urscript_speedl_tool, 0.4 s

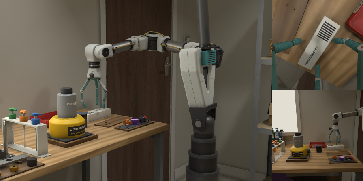R -222 431 2134, 1 100 -1, -82 1 57, 99, tips 0 -56 200, 49 28 200, -48 28 200. Camera 507, 0 16 99, 100 0 0

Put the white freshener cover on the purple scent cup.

speedl(in_tool([-0.001, 0.006, 0.000, -0.01, 0.00, 0.00]), a=5)
rq_move(110)
set_thumb([0.000, 0.000, 0.000])
set_index([0.000, 0.000, 0.000])
set_middle([0.000, 0.000, 0.000])
